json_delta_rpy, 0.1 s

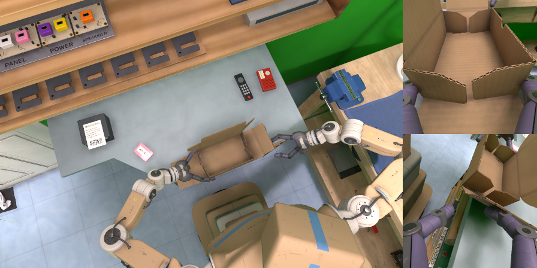R 326 -209 950, 13 81 -58, 84 22 49, 43, tips 0 -31 146, 0 29 146. L 383 82 903, 0 -93 -37, -100 0 0, 126, tips 0 73 145, 0 -73 145. Base. Camera 239 174 2087, 23 -10 -97, -37 -93 1

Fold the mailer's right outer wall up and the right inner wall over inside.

{"right": {"position": {"x": 4.1, "y": 3.9, "z": 4.0}, "rotation": {"roll": -2.1, "pitch": -3.9, "yaw": 5.1}, "grip": 0.35, "index": {"index_x": 0.0, "index_y": 1.1, "index_z": -0.1}}, "left": {"grip": 0.91}}
